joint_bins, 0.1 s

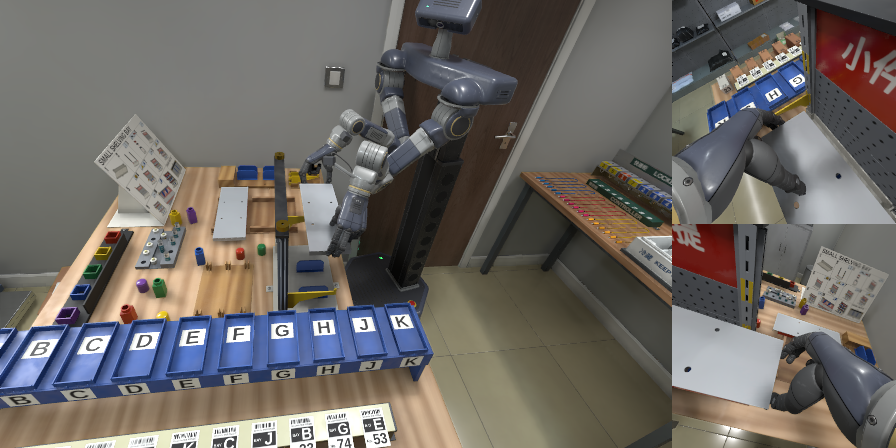R joints -79 51 54 89 -51 -79 40, 490 112 1026, 6 32 -95, 94 -33 -5, 56, tips 13 11 124, 24 82 125, 6 82 125, -10 40 66, -22 39 60. L joints -6 49 43 92 -34 -93 29, 544 411 1043, 25 -26 -93, -35 -92 16, 93, tips 15 7 125, 23 -102 125, 6 -101 125, -9 -40 65, -21 -39 60. Torso joints 655. Base. Camera 831 1025 1610, -34 -72 -61, -93 36 10

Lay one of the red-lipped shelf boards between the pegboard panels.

133 134 125 109 123 135 139 152 128 128 128 128 128 128 128 128 128 128 128 128 128 128 128 138 133 128 114 129 136 125 207 128 128 128 129 129 128 128 128 128 128 128 128 128 128 128 128 128 128 128
